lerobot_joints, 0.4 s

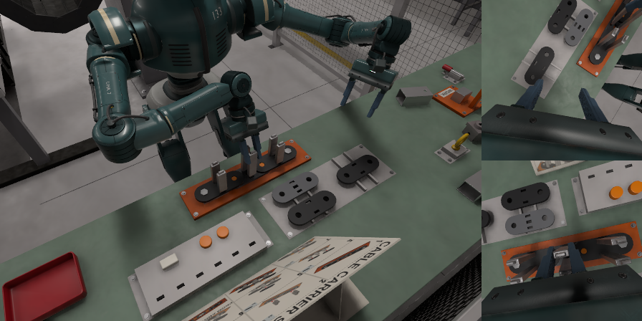R joints 82 18 -88 115 -121 95 95, 415 -5 114, 41 0 -91, 0 -100 0, 25. L joints 51 59 -29 100 -90 101 -38, 467 315 188, 13 -36 -92, -94 -34 0, 70. Torso joints 408. Base. Camera 861 -312 746, -55 33 -77, 52 85 -1
{"right_j1.pos": 82.0, "right_j2.pos": 17.9, "right_j3.pos": -87.9, "right_j4.pos": 115.4, "right_j5.pos": -121.0, "right_j6.pos": 95.5, "right_j7.pos": 95.5, "right_grip.pos": 23, "left_j1.pos": 51.4, "left_j2.pos": 59.0, "left_j3.pos": -28.7, "left_j4.pos": 99.6, "left_j5.pos": -90.3, "left_j6.pos": 101.5, "left_j7.pos": -38.2, "left_grip.pos": 64, "t1.pos": 407.7, "forward.pos": 0.0, "left.pos": 0.0, "turn_left.pos": 0.0}

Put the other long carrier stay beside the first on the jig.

{"right_j1.pos": 80.8, "right_j2.pos": 18.0, "right_j3.pos": -89.1, "right_j4.pos": 115.3, "right_j5.pos": -122.7, "right_j6.pos": 94.5, "right_j7.pos": 95.7, "right_grip.pos": 13, "left_j1.pos": 51.4, "left_j2.pos": 59.0, "left_j3.pos": -28.7, "left_j4.pos": 99.6, "left_j5.pos": -90.3, "left_j6.pos": 101.5, "left_j7.pos": -38.2, "left_grip.pos": 64, "t1.pos": 407.8, "forward.pos": -0.2, "left.pos": -0.1, "turn_left.pos": 0.0}
